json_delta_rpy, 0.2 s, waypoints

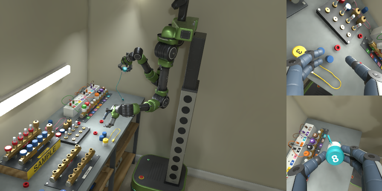R 441 -57 361, 26 -53 -81, -91 -40 -3, 28, tips 0 -23 144, 12 22 145, -12 22 146. L 398 454 143, 58 0 -82, 53 -76 37, 50, tips 0 34 146, 12 -33 147, -12 -33 146. Base. Camera -162 2007 1119, 18 -89 -41, -96 -24 10

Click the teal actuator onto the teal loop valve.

{"right": {"position": {"x": -24.7, "y": 21.3, "z": 19.5}, "rotation": {"roll": -2.7, "pitch": -2.6, "yaw": -2.3}, "grip": 0.10, "thumb": {"thumb_x": 0.0, "thumb_y": 34.1, "thumb_z": -17.0}, "index": {"index_x": 0.0, "index_y": -31.8, "index_z": -15.8}, "middle": {"middle_x": 0.0, "middle_y": -32.8, "middle_z": -15.6}}, "left": {"position": {"x": 0.0, "y": -0.3, "z": 0.0}, "rotation": {"roll": 0.4, "pitch": -0.1, "yaw": -0.4}, "thumb": {"thumb_x": 0.0, "thumb_y": 0.0, "thumb_z": -0.1}, "index": {"index_x": 0.0, "index_y": 0.6, "index_z": -0.1}, "middle": {"middle_x": 0.0, "middle_y": 0.6, "middle_z": 0.3}}, "base": {"forward": 0.3, "left": -0.4, "turn_left": 0.0}}
